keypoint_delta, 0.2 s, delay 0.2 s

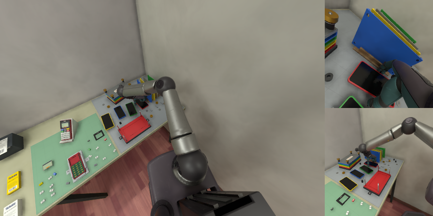R -193 724 620, 0 100 0, 75 0 66, 78, tips 15 0 125, 23 93 126, 6 93 125, -10 40 66, -22 39 60. Base. Camera 1598, 0 80 60, 100 0 0

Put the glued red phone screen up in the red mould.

R500500500507500506493500494t500507500i500495500m500498500r500500500l500501500 B500500500
